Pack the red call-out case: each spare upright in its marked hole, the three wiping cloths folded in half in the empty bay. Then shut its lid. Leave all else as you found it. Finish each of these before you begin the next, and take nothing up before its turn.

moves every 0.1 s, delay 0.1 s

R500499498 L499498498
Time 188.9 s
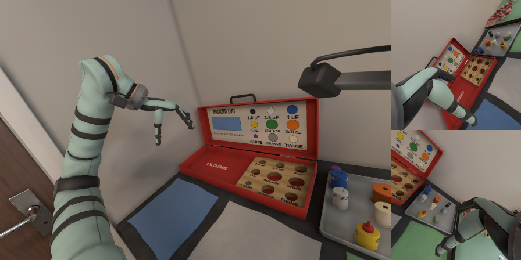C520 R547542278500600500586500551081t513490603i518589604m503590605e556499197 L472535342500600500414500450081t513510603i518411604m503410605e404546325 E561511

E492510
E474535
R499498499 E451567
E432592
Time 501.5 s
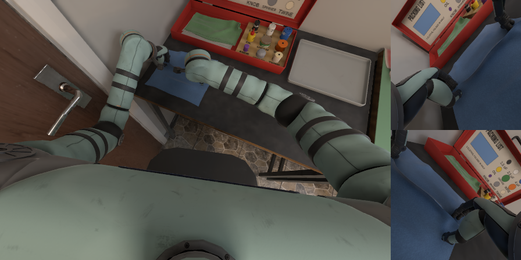C572 R505635346500600500542500591030t512515604i518553604m503563604e559592286 L462636363500600500458500409000t514461599i515449604m504452603e426612277 E508566

Rt503526490i499485495m500489498 Lt502483491i502520492m500507497
R500501499i500488496m500489498 L499503500
R500502499t502516493i500487496m500492499 Lm501507497
Rt502518492i499485494m500494499 L499502499
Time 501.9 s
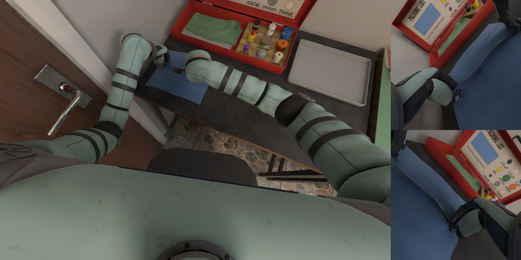C572 R505636346500600500542500591000t514534600i519544602m504550602e559592286 L462636363500600500458500409000t515461600i516450604m503454603e426612277 E508566

Rt502518492i496485494m500496500 Lt502482490i501520491
Rt503518491i495485493m500495499 Lm500507497
Rt504519491i497482492m500495499 Lt502481490i501521491
Rt505520490i498481491m500495498
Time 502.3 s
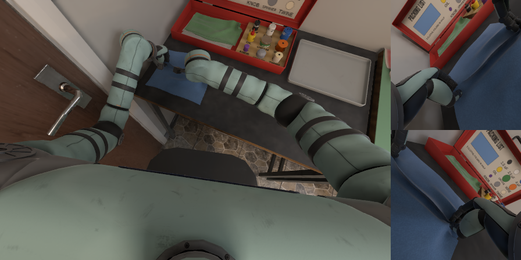C572 R505636346500600500542500591000t512536600i518543603m503546602e559591286 L462636363500600500458500409000t515461600i515450604m504455603e426612277 E508566

Rt505521490i498480491
Rt505522489i498480490m501494498 Lt501481490m501507497
Lt501482490m501506497
R501502498t503513495i499490495m500499500 L501501499t499491496i500514495m500501499
R501500498t502496501i500506500m500508502 L501499499t497508502i501500499m499491501
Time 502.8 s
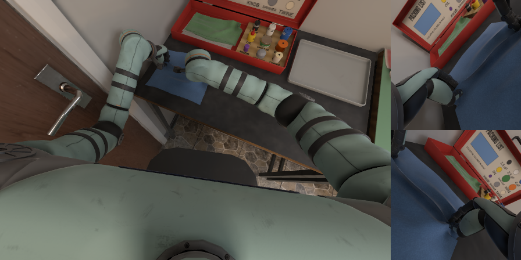C572 R505636346500600500542500591000t512535601i518542605m504545603e559591286 L462635363500600500458500409000t516460600i517449605m504456603e426612277 E508566

R501499498t501486503i500516501m500513502 L501498499t497519504i501492500m499486502
Rt501483503i498517500m500513502 Lt496522504i500490500m500486502
R501498499i498516500 L501497498m500492501
Rt500492501i498512500m500505501 L501497498501500500500t499506501i500497501m500495501
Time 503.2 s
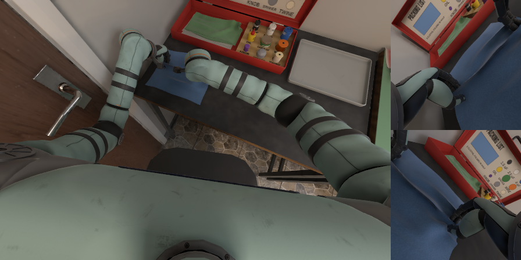C573 R505635345500600500542500591016t513526604i518553605m504555605e559592285 L462635363500600500458500409019t513475604i518444605m503444605e426612277 E508566

R501499498502500500500i500503500 L500498499502500499500t500501500m500498500
R500498497503500499500t500496500i501498500 L500499500503500499500i500501500m500500499
R499498497504500498500i501496501m499500500 L501498499504500499500m500501500
R500499498504500498500t500501500i500501500m500499499 L501498499504500498500
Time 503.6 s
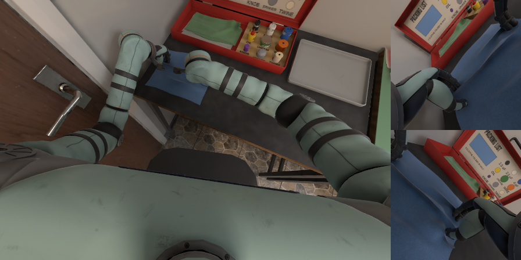C572 R505635345501600502542498591029t513520604i517562605m504560606e560592285 L462635363501600503458503409029t512481604i518440606m503440605e426613276 E508566

R500499498504500498500t500509499i500499500m500497499 L500498499503500498500
R500498498504500498500t500501500i500498500m500499500 L500498499503500498500
R500498498503500499500t500504499i500495500m500498500 L501498499504500498500
R500499498503500499500t500497500i500499500m500501500 L501499500504500499500
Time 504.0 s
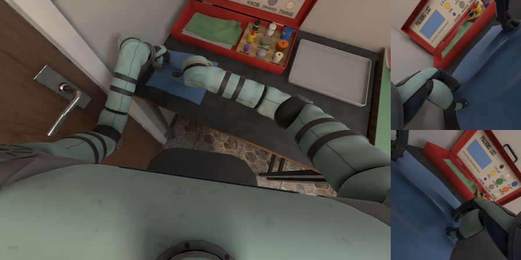C572 R505635345504600508542491590023t513523604i518560605m503558605e559593284 L462635363504600508458509410028t512481604i518441605m503440605e425614274 E508566

R501500498 L501500499
R501501498t500497501m500501500 L501501499
L501502499
Rt499496501 Lt501499500
